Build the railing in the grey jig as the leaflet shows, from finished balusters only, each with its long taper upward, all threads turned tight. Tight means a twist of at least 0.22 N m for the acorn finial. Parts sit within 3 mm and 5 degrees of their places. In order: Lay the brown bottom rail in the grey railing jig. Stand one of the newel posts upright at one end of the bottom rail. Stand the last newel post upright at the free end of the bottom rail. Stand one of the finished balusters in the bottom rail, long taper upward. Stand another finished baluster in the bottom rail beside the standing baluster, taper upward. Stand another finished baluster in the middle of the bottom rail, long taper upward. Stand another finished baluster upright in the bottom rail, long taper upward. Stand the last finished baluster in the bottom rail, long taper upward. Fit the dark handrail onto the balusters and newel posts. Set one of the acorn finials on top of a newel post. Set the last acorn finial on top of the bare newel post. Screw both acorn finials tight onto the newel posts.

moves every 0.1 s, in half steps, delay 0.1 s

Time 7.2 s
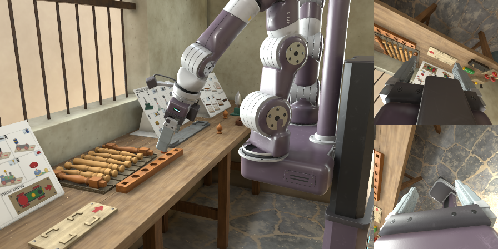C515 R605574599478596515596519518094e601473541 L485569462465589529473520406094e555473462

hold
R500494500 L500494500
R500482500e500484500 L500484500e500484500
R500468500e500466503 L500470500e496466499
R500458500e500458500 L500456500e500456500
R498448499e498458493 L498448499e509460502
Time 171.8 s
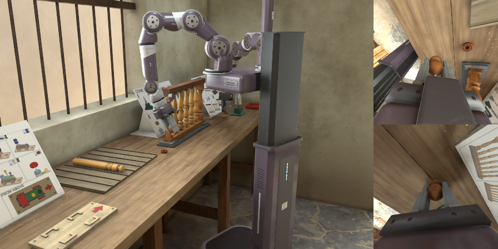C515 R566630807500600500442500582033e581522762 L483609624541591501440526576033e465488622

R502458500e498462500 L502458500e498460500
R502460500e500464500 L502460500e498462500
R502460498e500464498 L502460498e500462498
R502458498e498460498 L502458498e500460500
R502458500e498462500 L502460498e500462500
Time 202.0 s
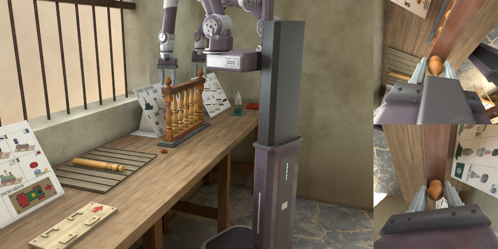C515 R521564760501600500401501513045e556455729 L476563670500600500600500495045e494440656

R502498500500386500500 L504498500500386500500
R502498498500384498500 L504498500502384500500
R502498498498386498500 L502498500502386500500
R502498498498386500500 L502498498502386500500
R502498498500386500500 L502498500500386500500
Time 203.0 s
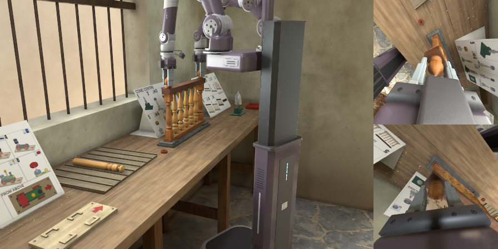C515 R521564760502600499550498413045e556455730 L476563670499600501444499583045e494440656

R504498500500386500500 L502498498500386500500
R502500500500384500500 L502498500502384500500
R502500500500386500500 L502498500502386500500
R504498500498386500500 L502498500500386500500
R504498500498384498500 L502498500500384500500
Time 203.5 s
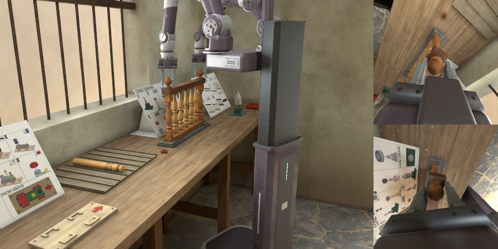C515 R521564760502600500600498506045e556455729 L476563670499600501401499488045e494440656

R502498500500408500493 L502498498500408502493
R502498498500454500500 L502498498500454502500
R502498498500488500493 L502498500500488500500
L502498500500500500493
R502498500500500502493
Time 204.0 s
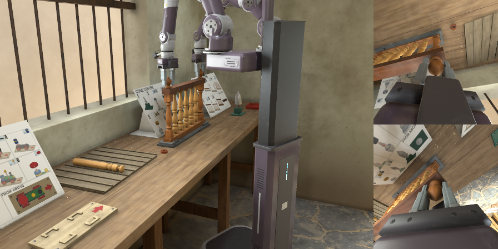C515 R522564760503600500583498556034e556456729 L476563670499600500421499438033e494440656

L502498500500500500493
R502498498500500500493
R502498498500500500504 L502498498500500500493
R502498498500522502500 L502498498500522500504
R502498498500566502500 L504498498500566500500
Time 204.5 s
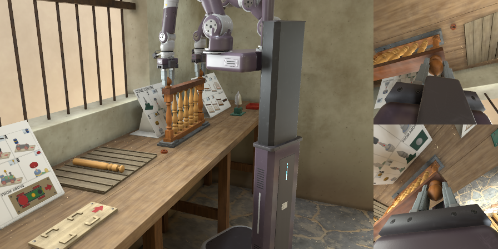C515 R522564760503600500584498554034e556456729 L476563670499600500420499440033e494440656

R502498500500598502500 L504498500500598500500
R502498500502608502500 L502498500500608500500
R500498498502610502500 L502498498500612502500
R500498498502608502500 L502498498500612502500
R500498500502608502500 L502498498498612502500
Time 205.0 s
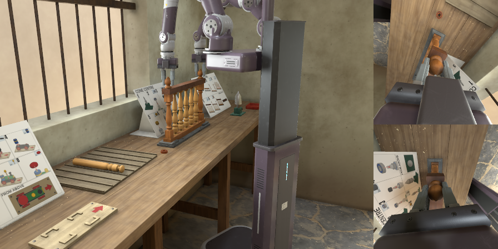C515 R522564760503600499593497464034e556456729 L476563670499600501405499530033e494440656

R500498500502610502500 L502498500500610502500
R502498500502610502500 L502498500500610500500
R502498500502610502500 L502498498500612500500
R500498500504610502500 L502498498500610500500
R502498502504610500500 L502498498500610500500
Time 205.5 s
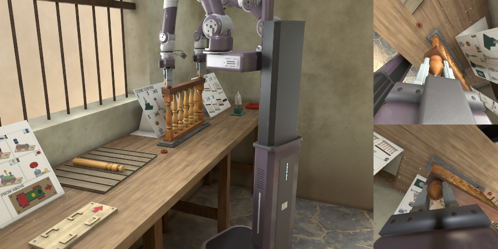C515 R521564760502600498516498401034e556456730 L476563670500600501480499598033e494440656

R502498502504610500500 L502498498498612502500
R502498500504608500500 L502498500498612502500
R504498500502610500500 L502498498498612500500
R504498500502608500500 L502498498498610500500
R502498500502608500500 L502498498498610502500
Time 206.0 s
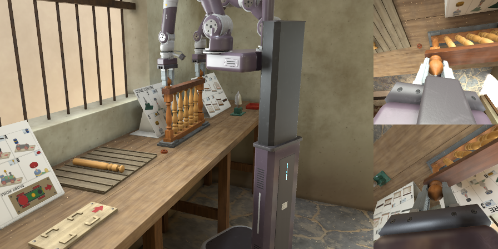C515 R521564760501600499422500437034e557456730 L476563670500600501576499565033e493440656

R502498500502608500500 L500498498498610502500
R504498500502608500500 L500498500498610502500
R504498500502610500500 L500498500500612502500
R504498500500610500500 L500498500500612502500
R502498500500608500500 L502498500500610502500
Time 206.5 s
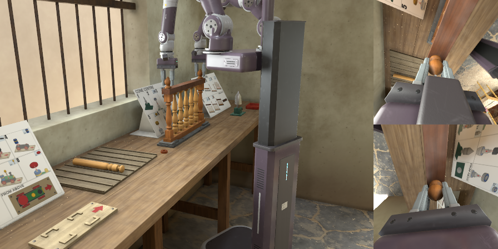C515 R521564760502600500407502536034e556456729 L476563670501600500594499466033e493440656

R504498500502610500500 L502498502500612502500
R504498500502610500500 L502498502500612502500
R502498500502588502500 L504498502500590502500
R502498500502544502500 L504498500500544500500
L504498500500516500500
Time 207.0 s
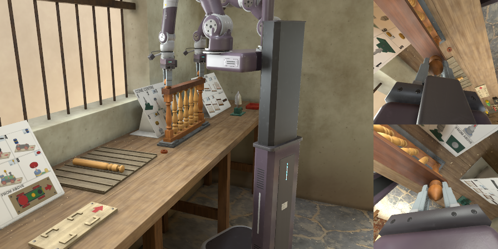C515 R521565760502600500470501595034e556456729 L476563670499600500530500405034e493440657

R502498500500506500500
hold
hold
L504498500500516500500
L504498500500526500500
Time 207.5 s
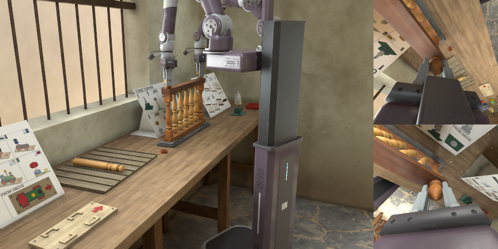C515 R521564760502600500472500596034e556456729 L476563670499600500527500404034e493440657

L504498498500520500504
hold
hold
L502498500500504500500
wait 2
L502498500500516500500
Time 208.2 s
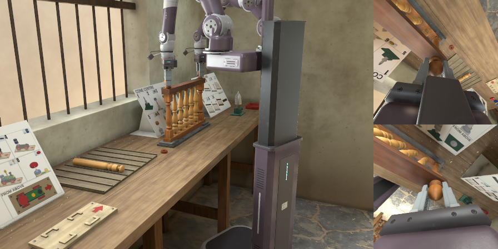C515 R521564760502600500472500596034e556456729 L476563670499600500516500401034e493440657

L502498500500526500500
L502498498500520500500
hold
hold
L504498500500516500500
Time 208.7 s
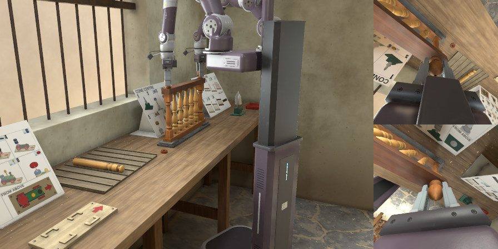C515 R521564760502600500472500596034e556456729 L476563670499600500504500400034e493440657

L504498500500526500500
L502498500500520502500
hold
hold
L502498500500514500490
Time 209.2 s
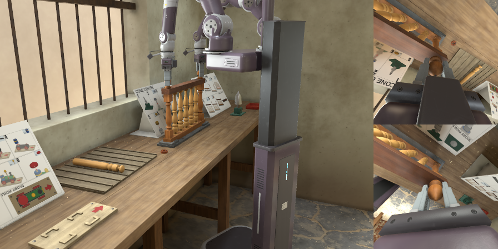C515 R521564760502600500473500596034e556456729 L476563670499600500492500400033e493440657

L502498500500524500500
L502500500500518500500
hold
hold
hold
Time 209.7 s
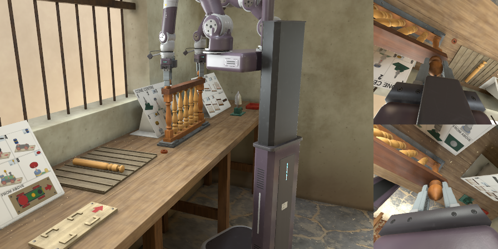C515 R521564760502600500473500596034e556456729 L476563670499600500481500402033e493440657

hold
L502498500500516500500
L502498500500526500500
L504498500500522500500
hold
hold
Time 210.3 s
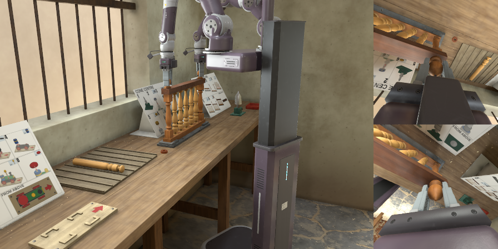C515 R521564760502600500473500596034e556456729 L476563670499600500470500404033e493439657

R504498500500502500522 L502498500500504500523
hold
hold
hold
hold
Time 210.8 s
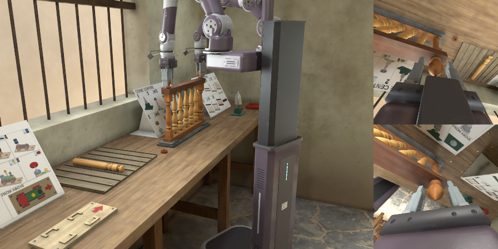C515 R522564760502600500473501596056e556456729 L476563670499600500469500405056e493439657

R502492498 L504494498
R502484498 L504484498
R502472500 L502472500
R504462500 L504462498
R508454497 L512454495
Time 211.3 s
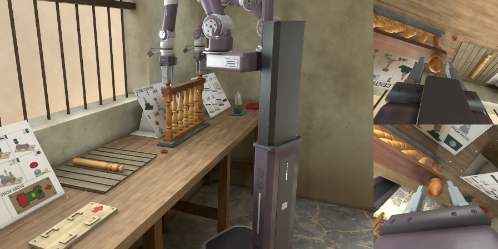C515 R521560761502600500474500596056e557454728 L476559670499600500468500405056e495437655

R513450493500498502500 L521450490
R527452487502498502500 L538456480498500498500
R542460482 L558466472
R559472472 L571476467498500498500
R575482464 L577484464
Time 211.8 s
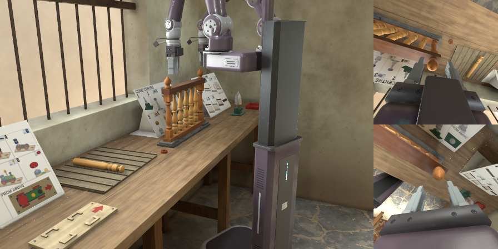C515 R528548757501600502473499596056e564443724 L486548665499600499468499405056e506427648

R575492462 L567490467
R567496465498502498500e519484490 L554494475e538494476
R550500475e521482490 L536496482502500500500e530498481
R531502485498500498500e513492493 L519498490502500502500e517498488
R515500492e506496495 L508498495e506498495
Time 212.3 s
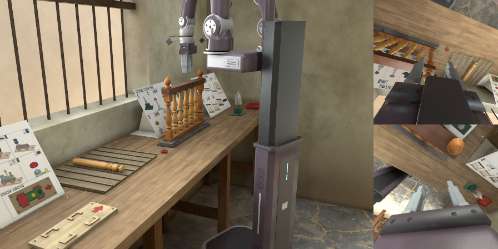C515 R545547749501600501474500596056e574434718 L500546658499600500468499405056e517423642

R504500498e500498498 Le500500500
Re498500498
hold
hold
hold
R502498498
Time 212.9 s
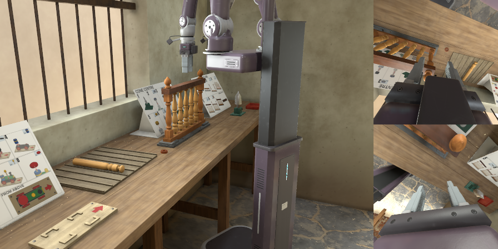C515 R546547748502600500473501596056e575434718 L500546658499600500468499405056e518423641

hold
hold
hold
hold
hold
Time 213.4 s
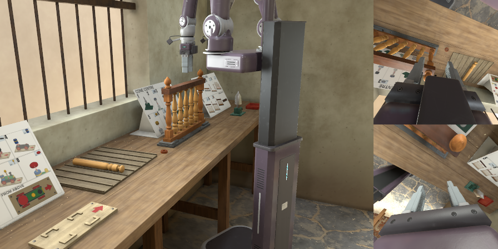C515 R546547748502600500473501596056e575434718 L500546658499600500468499405056e518423641

hold
hold
hold
hold
hold
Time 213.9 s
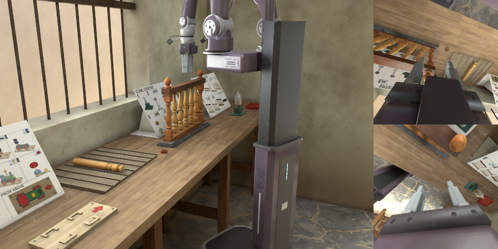C515 R546547748502600500473501596056e575434718 L500546658499600500468499405056e518423641

done
